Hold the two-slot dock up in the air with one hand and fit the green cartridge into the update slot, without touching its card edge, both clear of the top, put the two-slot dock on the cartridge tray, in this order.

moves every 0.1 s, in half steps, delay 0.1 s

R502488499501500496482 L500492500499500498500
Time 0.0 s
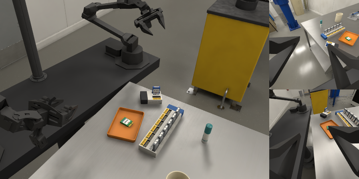C539 R449648405554538575584488446066 L532632520548535420413524458066

R508496506493494498500
R517506516479482500500
R534522531458466500500
R550534548439450497500
R562542561425440493500
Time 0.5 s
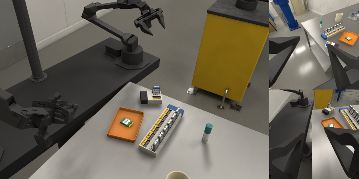C539 R451652407545549575589483458048 L532632520548535420413524458066

R570544567417436489500
R575546570413436482500
R579548568412438476500
R583548569410442472500
R586546570409446467500
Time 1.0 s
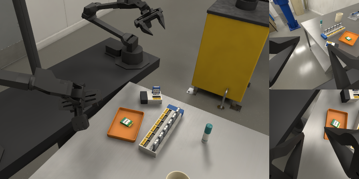C539 R466665422520587545593469520048 L532632520548535420413524458066

R588544570408450463500
R587542568408452458500
R586540564409454454500
R580538558409454452500
R569532548415458452500
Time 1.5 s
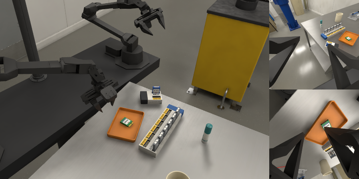C539 R479677434533594498574476563048 L532632520548535420413524458066

R558524539423462458500
R544518529440470466500
R534516517457478475500
R526510509474488483500
R518502505
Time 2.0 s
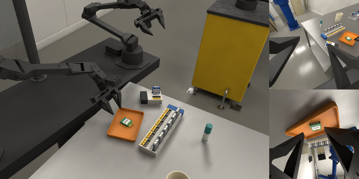C539 R487686440555577467554497584048 L532632520548535420413524458066

R514492504496496493500
R511486507
hold
hold
hold
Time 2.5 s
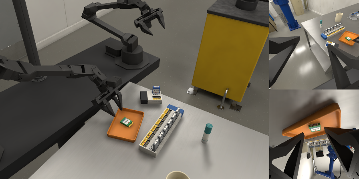C539 R488688440557574465552500585048 L532632520548535420413524458066

R510482505
R518484499502500493500
R527486492504502493500
R535490485505504490500
R538490480505506490500
R535492483505506490500
R527490492
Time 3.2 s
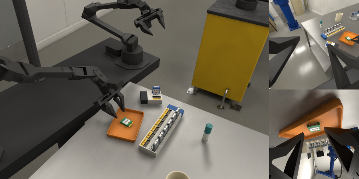C539 R491689438558574465553498585048 L532632520548535420413524458066

R520488498
hold
hold
R511480503
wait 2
R510488499
R510494497
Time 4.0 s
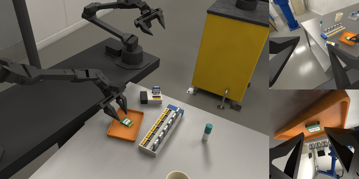C539 R494691436558573465555497584048 L532632520548535420413524458066

R509500495
R508504493501500496500
R508506493
R509504495
R507502496
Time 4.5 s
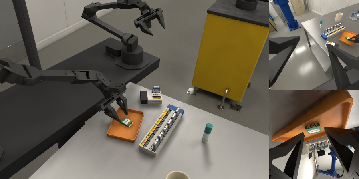C539 R494692436559573465555495584048 L532632520548535420413524458066

R505500496
hold
R505494496
hold
R506492498501500496460
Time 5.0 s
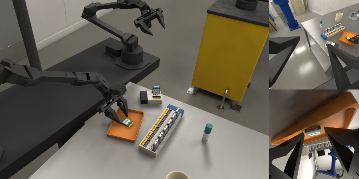C539 R495694436559573465555495584048 L532632520548535420413524458066

R506492498501500496460
R506490498501500496460
R504490499499500498490
R504490499499500498490
R504490499499500498490
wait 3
R504490499
hold
hold
R506462500505500494500 L500506494512508505500
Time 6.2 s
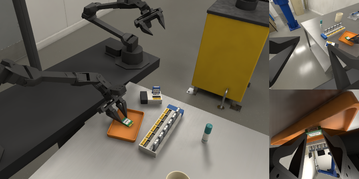C539 R495694436560572465555495584034 L532632520548535420413524458066

R506432500507500489500 L500520485526518511500
R503402497519506486500 L498538478547534517500
R502374493533516484500 L494550475564544519500
R500364485554530486500 L496554474576552517500
R495370476572544489500 L497552476583554513500
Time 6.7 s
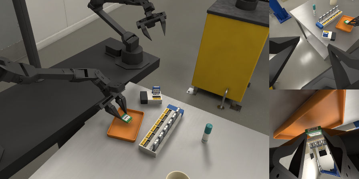C539 R494686436561573469558486580034 L532640517530560426405523480066

R492378467583552492500 L501548477585554504500
R489382464586556495500 L506542477584554496500
R486384460587558497500 L510536472584556488500
R484386461587558499500 L515532466582556480500
R482388460587560499500 L518528457579556472500
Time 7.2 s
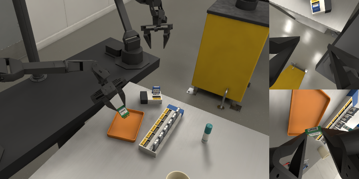C539 R491669428552585493583452530034 L531652512507596473408517536066

R483390457586560502500 L519526446575556463500
R482392453586560502500 L516528435570556456500
R479392452586560502500 L510530420564558450500
R479392450584560502500 L499534404558560443500
R477390451584560502500 L488538391550562437500
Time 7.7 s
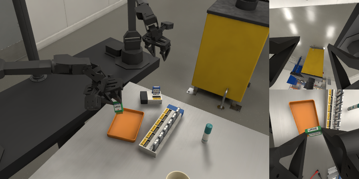C539 R488656420550585518585456470034 L533660501529595513432511572066

R477392451585558504500 L472546383543562435500
R476392453585556504500 L458550379533562436500
R479398458578550502500 L452550387525556443500
R481404464569544500500 L450544402515548452500
R484418475556534498500 L459532425508536464500
